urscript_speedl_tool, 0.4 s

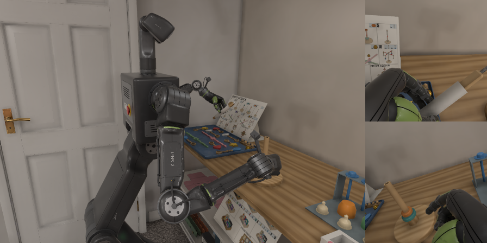R 310 413 887, -16 49 85, 98 -4 21, 47, tips 15 4 125, 16 89 126, 6 43 74, -10 40 66, -21 39 60. L 238 327 1421, 28 74 -61, -87 -7 -49, 16, tips 16 -28 126, 20 -60 126, 4 -59 125, -10 -40 66, -22 -39 60. Base. Camera 1383, 0 27 96, 100 0 0

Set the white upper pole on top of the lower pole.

speedl(in_tool([-0.001, 0.000, -0.001, 0.00, 0.00, 0.00]), a=5) # right
rq_move(131) # right
set_thumb([0.000, 0.000, 0.000]) # right
set_index([0.000, 0.000, 0.000]) # right
set_middle([0.000, 0.000, 0.000]) # right
set_ring([0.000, 0.000, 0.000]) # right
set_little([0.000, 0.000, 0.000]) # right
speedl(in_tool([0.254, 0.060, 0.109, 0.07, 0.59, -0.13]), a=5) # left
rq_move(250) # left
set_thumb([0.000, 0.000, 0.000]) # left
set_index([0.000, 0.000, 0.000]) # left
set_middle([0.000, 0.000, 0.000]) # left
set_ring([0.000, 0.000, 0.000]) # left
set_little([0.000, 0.000, 0.000]) # left
set_base([0.000, 0.000, 0.000])
